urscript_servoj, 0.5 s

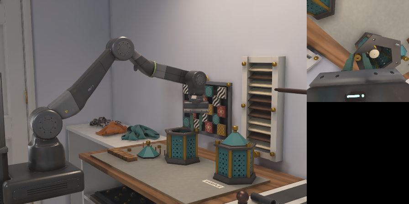R joints 7 55 50 0 76 122, 706 -149 991, 0 0 -100, -77 64 0, 27. Torso joints 484. Base. Camera -364 -1486 1325, 53 84 -12, 85 -53 -1
servoj([0.1275, 0.9538, 0.8689, -0.0015, 1.3185, 2.1333])
rq_move(194)
set_torso([0.484])
set_base([0.000, 0.000, 0.0000])

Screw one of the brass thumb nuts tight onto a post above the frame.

servoj([0.1276, 0.9540, 0.8676, -0.0021, 1.3189, 1.0141])
